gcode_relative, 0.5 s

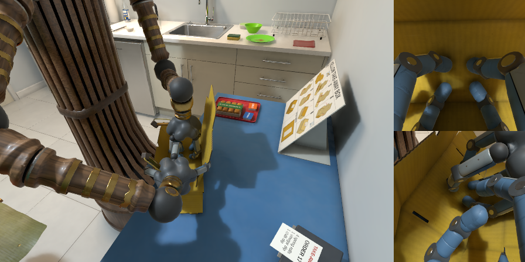R 516 -253 838, -32 84 -44, 92 38 5, 190, tips 0 -111 171, 45 0 179, -8 99 179, 29 0 135. L 495 -162 801, -1 1 -100, -93 38 1, 39, tips 0 28 179, 28 1 178, 0 -31 178, -32 4 179. Base. Camera 802 -721 1408, -33 71 -62, 92 39 -3

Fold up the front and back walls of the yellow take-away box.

T1 G91 G1 X0.1 Y-0.1 Z-0.1 A0.0 B0.0 C0.0 S168.5
T1 M100 (thumb) 0.0 22.7 6.6
T1 M100 (middle) 7.3 -0.9 -0.5
T2 G91 G1 X0.4 Y-0.1 Z0.0 A0.0 B0.0 C0.0 S41.1
T2 M100 (thumb) 0.0 -0.3 0.9
T2 M100 (index) -0.2 -3.5 1.3
T2 M100 (middle) -0.4 -0.6 1.1
T2 M100 (ring) -6.2 0.0 2.1
